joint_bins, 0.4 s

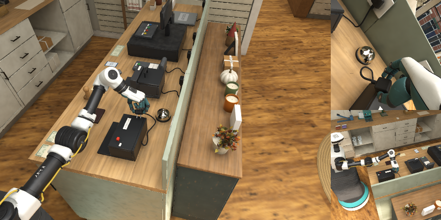R joints 91 5 30 -43 -103 53, 663 -400 119, -20 -12 -97, 25 -97 6, 35, tips 15 21 124, 23 71 125, 6 70 125, -10 40 66, -22 39 59. Torso joints 205. Camera -34 -686 902, 67 15 -72, 23 -97 1

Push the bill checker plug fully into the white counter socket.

128 128 128 128 128 128 13 130 146 122 127 119 125 128 120 125 128 128 127 129 128 126 128
